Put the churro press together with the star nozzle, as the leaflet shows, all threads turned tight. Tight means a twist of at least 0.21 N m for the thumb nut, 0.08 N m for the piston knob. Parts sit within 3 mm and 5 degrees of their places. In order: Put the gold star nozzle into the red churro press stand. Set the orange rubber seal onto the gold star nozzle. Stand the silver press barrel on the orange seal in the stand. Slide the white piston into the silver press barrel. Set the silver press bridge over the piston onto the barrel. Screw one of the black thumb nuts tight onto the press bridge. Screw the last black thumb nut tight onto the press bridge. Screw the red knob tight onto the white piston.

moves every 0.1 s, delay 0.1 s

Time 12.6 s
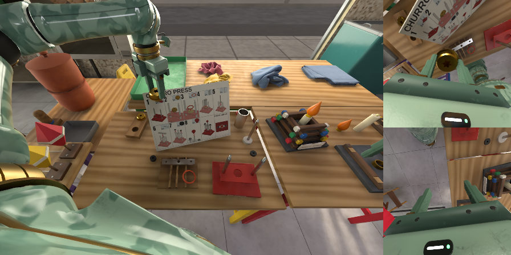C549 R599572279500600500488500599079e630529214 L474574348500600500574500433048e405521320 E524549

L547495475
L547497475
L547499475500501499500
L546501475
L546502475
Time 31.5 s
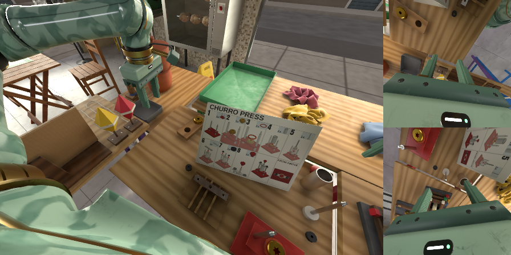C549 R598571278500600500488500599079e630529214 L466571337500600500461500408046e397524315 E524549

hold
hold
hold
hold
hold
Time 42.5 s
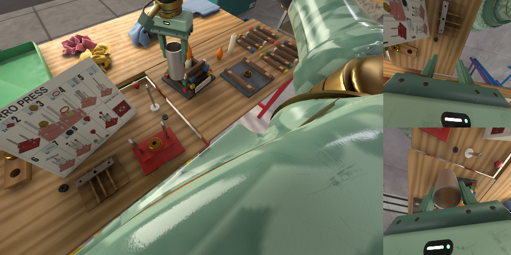C562 R479574346500600501406500533056e553527349 L387567253500600500564500423046e375520182 E461562

R479489452
R478490452499501501500
R478493452
R478496452
R479500452
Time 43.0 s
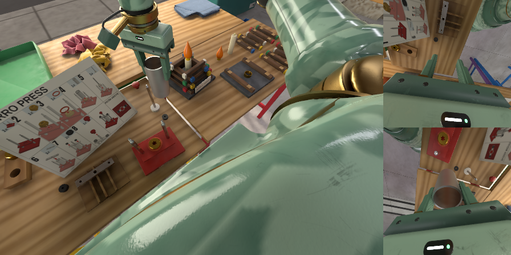C562 R468571321500600500406500534056e537527349 L387567253500600500564500423046e375520182 E461562

R479505453
R481516457
R483527462
R489539474
R494547485
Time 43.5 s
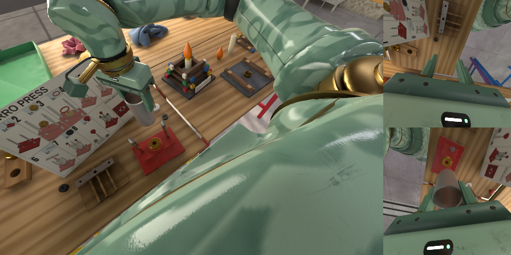C562 R461582303500600500406500534056e520534345 L387567253500600500564500423046e375520182 E461562

R498551494
R500550498
R500544500
R501536500
R501526500
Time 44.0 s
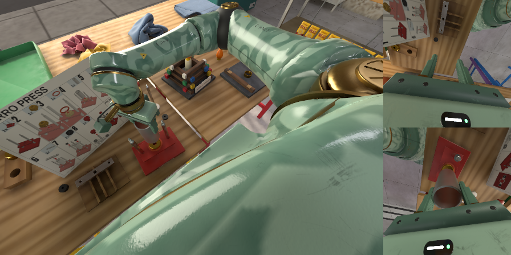C562 R460606301500600500406500534056e520549344 L387567253500600500564500423046e375520182 E461562

R501518500
R500510500
R500504500
hold
hold
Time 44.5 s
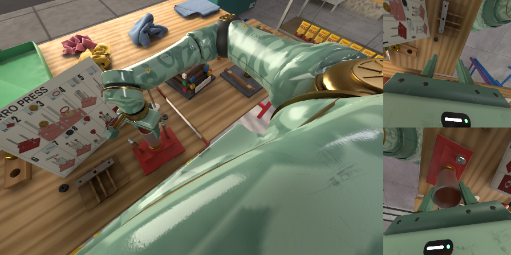C562 R460611302500600500406500534056e520552343 L387567253500600500564500423046e375520182 E461562

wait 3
R501500499
hold
hold
R501499500
hold
hold
R499500499
R497502497
R497505497
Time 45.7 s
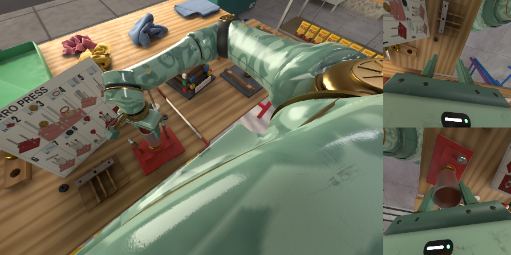C562 R460612301500600500406500534056e520553343 L387567253500600500564500423046e375520182 E461562

R498507498
R500508499
R500508499
R500507500
R500506500
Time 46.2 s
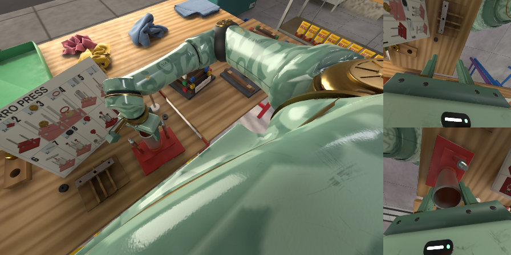C562 R459616300500600500406500534056e519556342 L387567253500600500564500423046e375520182 E461562

R501505500
R501505500
R501504499
R501504499
R501504500
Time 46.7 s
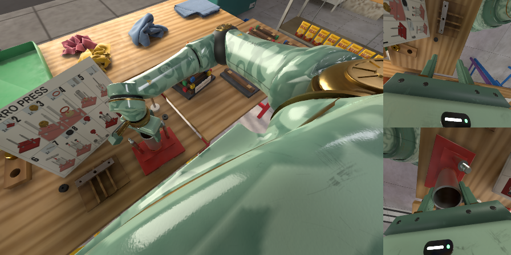C562 R459619301499600500406499534056e519557341 L387567253500600500564500423046e375520182 E461562

R501504500
hold
hold
hold
R501503500500500500514
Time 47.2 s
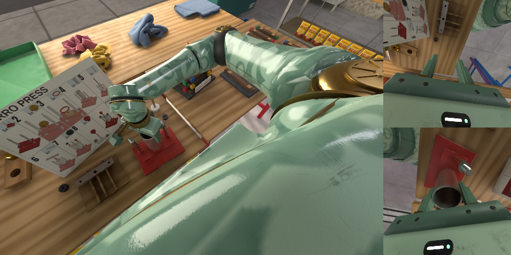C562 R459620301500600500406500534056e519558341 L387567253500600500564500423046e375520182 E461562

hold
hold
hold
R500491500
R500478500
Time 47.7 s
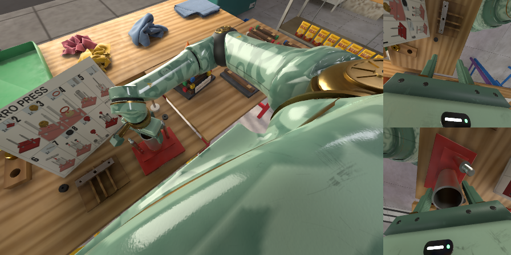C562 R459619301499600500406500534070e519557341 L387567253500600500564500423046e375520182 E461562

R500463500
R499452501
R497451511
R495458527
R493470542
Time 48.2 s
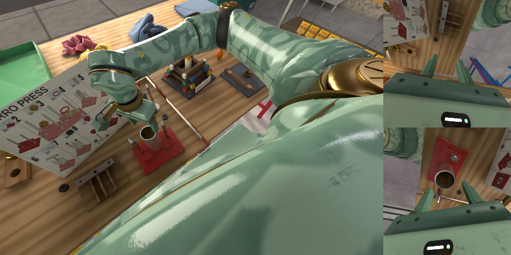C562 R457596308499600500406499534070e520544345 L387567253500600500564500423046e375520182 E461562

R492481551500501499500
R491489554500501499469
R491495555
R491500555
R491505556
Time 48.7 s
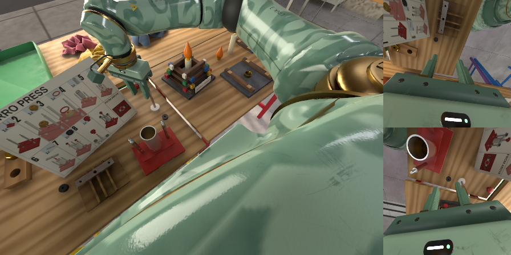C562 R453592334500600499406501535039e524537347 L387567253500600500564500423046e375520182 E461562

R491509555
R491513553
R493519544
R495526530
R497528516
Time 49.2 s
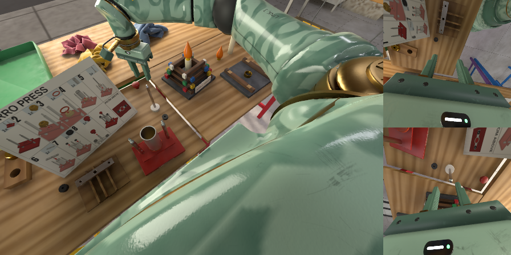C562 R448601358500600499406501535039e520540345 L387567253500600500564500423046e375520182 E461562

R499523506
R500516501
hold
hold
hold
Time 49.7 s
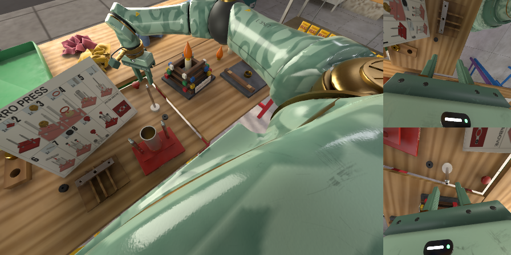C562 R448608359500600500406500535039e519544344 L387567253500600500564500423046e375520182 E461562

hold
R498510498
R497520496
R498526497
R500527499
R501523500
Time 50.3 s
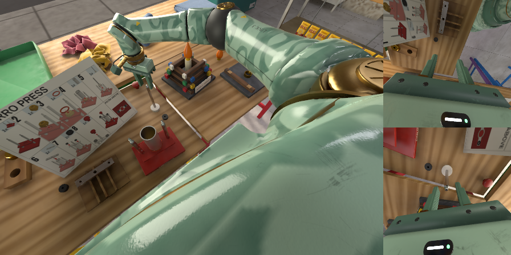C562 R447618358500600500406500535039e517549343 L387567253500600500564500423046e375520182 E461562

R500518500
R500510499
hold
hold
R501499500500500500461
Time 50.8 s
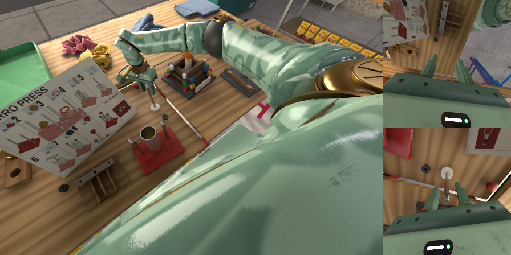C562 R447623358500600500406500535039e516552342 L387567253500600500564500423046e375520182 E461562

hold
hold
hold
hold
hold
hold
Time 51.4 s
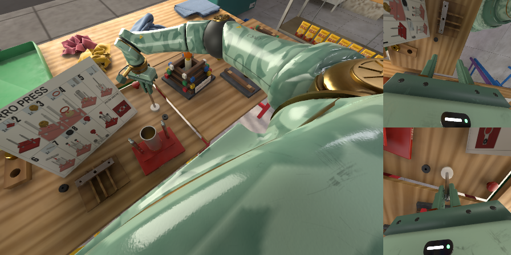C562 R447623358500600500406500535012e516552342 L387567253500600500564500423046e375520182 E461562

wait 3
R500485499
R500469497
R501456492
R503452484
R504452478
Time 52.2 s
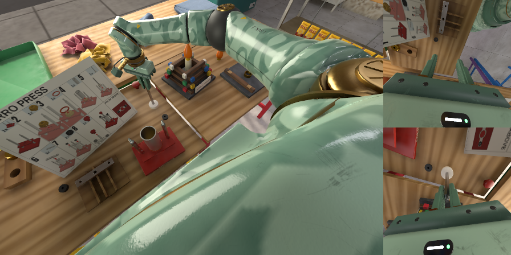C562 R447610356500600500406500535012e519544344 L387567253500600500564500423046e375520182 E461562

R505454472
R506457468
R506459465
R507461462
R507463460
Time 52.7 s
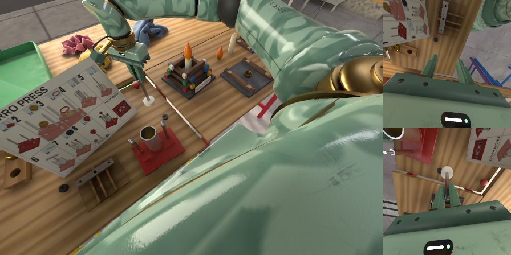C562 R450587341500600500406500535012e523532346 L387567253500600500564500423046e375520182 E461562

R508466458
R508468457
R508470455
R508472453
R509477452
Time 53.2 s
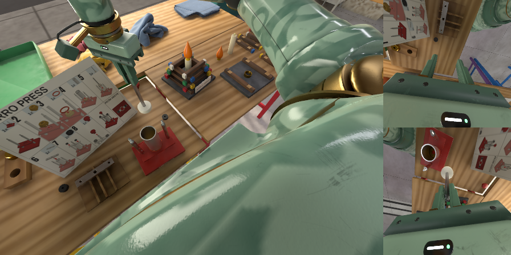C562 R455571319500600500406500535012e521524345 L387567253500600500564500423046e375520182 E461562

R509483453
R507498463
R504512476
R502519489
R501516496
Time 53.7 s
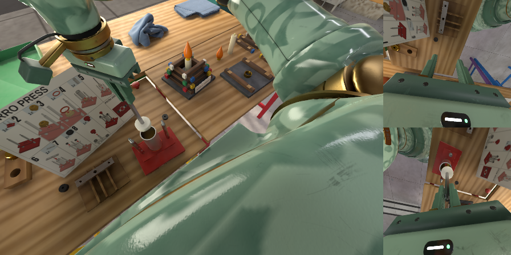C562 R459570301501600500406500535012e516526344 L387567253500600500564500423046e375520182 E461562

R501510499
R501504499
hold
hold
R501503500
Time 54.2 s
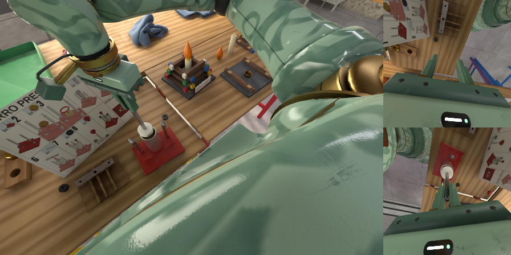C562 R459573300501600500406501535012e516528344 L387567253500600500564500423046e375520182 E461562

R503506501
R503507501
R501505500
R500505500
R500505500
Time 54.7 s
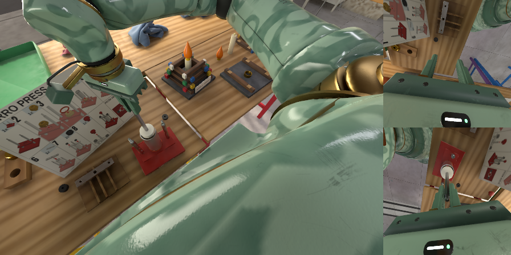C562 R459576301501600500406501535012e517530344 L387567253500600500564500423046e375520182 E461562

R501506500
R501507500
R501509500
R500512499
R500515499
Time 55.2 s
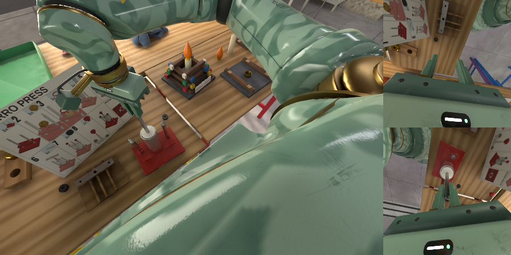C562 R459582301500600500406500535012e517533344 L387567253500600500564500423046e375520182 E461562

R501519500
R501522500
R501524500
R501523500
R501522500
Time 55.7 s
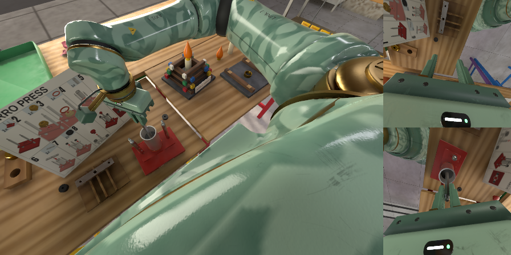C562 R459593301500600500406500535012e518541344 L387567253500600500564500423046e375520182 E461562

R501518499
R501515500
R500511500
R500508500
R500505500
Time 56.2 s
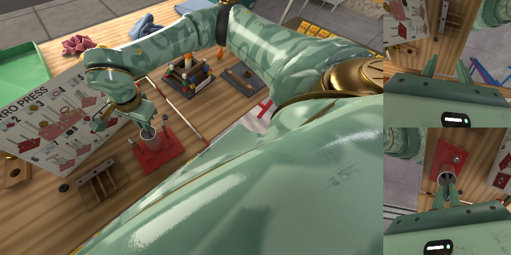C562 R459601301500600500406500535012e518545344 L387567253500600500564500423046e375520182 E461562

R501503500
hold
hold
hold
R501503500500500500517
hold
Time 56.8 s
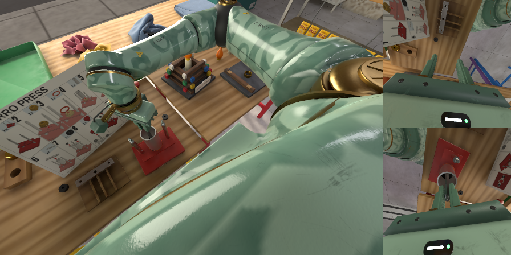C562 R459601301500600500406500535013e518545344 L387567253500600500564500423046e375520182 E461562

hold
hold
R500492499 L503504504
R500478499 L507511513
R501464501 L510523520
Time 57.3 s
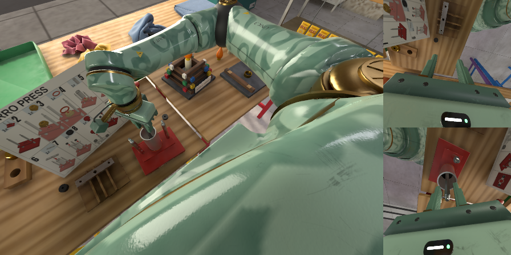C562 R459596301500600500406500535029e518544344 L389570257500600500564500423046e375520185 E461562

R503453504 L511535523
R507454507500490500500 L511544521
R511464511500474500500 L510547518
R513475514500460500500 L509549516
R514481515500451499500 L508550515
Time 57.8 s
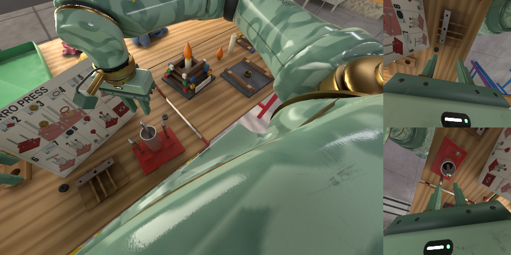C562 R463579305500600500400500503029e523529346 L393591266500600499564499423046e373530197 E461562

R515485516500447499500 L507551513
R515488516500447499500 L506551511
R516490517500447500500 L506552510
R517491517500446500500 L505552508
R517492518500446500500 L504552506
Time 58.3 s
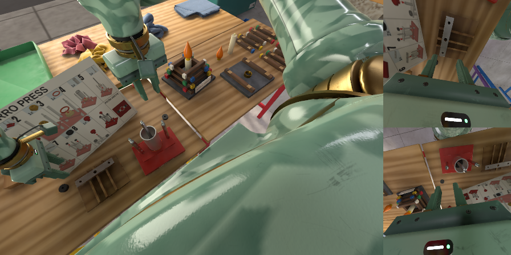C562 R471572314500600500441500419029e536519347 L397618272501600499564499423046e375544206 E461562

R516492518500446499500 L503550505
R516493518500446500500 L501546503501500501500
R517494518500447500500 L500540501
R518495518500447500500 L500532500
R517495518501446500500 L500523499
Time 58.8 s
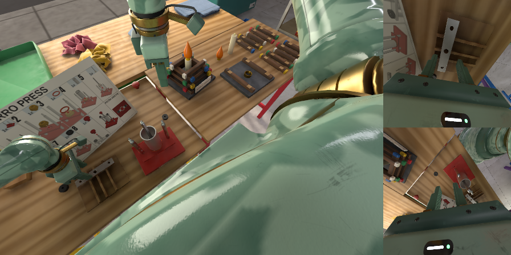C562 R480569325499600499542500409029e549514347 L397642274500600499564499423046e378557210 E461562

R517496518501446500520 L500514499
R517497518500446499500
R518497518500447499500
R518497518501447500500
R518498519501450500500
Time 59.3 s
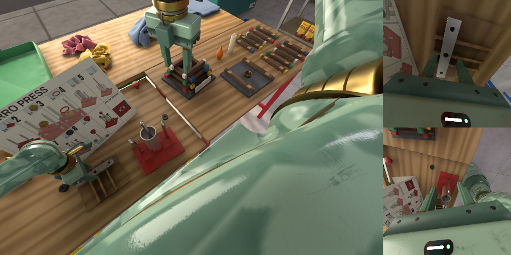C562 R488568334499600500597501474049e561513344 L397645274500600500564500423046e379559210 E461562

R519498521501458499500
R520499522500471499500 L500500500
R519499521500486500500
R515499515
R508500507
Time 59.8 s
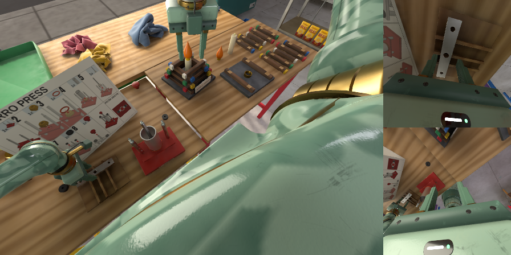C562 R498567344499600499598501518049e571514342 L397645274500600500564500423046e379559210 E461562

hold
hold
hold
L501506503500501500500
R500499499 L502513506
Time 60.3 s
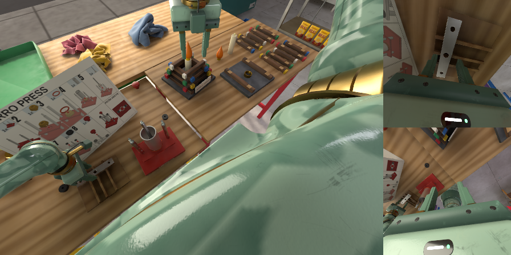C562 R498567345499600500598501518049e571514342 L397646274500600500564500423046e379560211 E461562

L502515505
L501512501
L501506499e501501502
L501502499e500498502
hold
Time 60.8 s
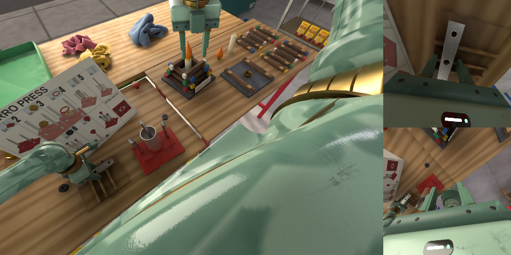C562 R498567345499600500598501518049e571514342 L398651276500600500564500423046e381562213 E461562

L499500500500500500460
L500500500500500500460
L500499500500500500460
L500499500500500500490
L500499500500500500490
L501499500500500500490
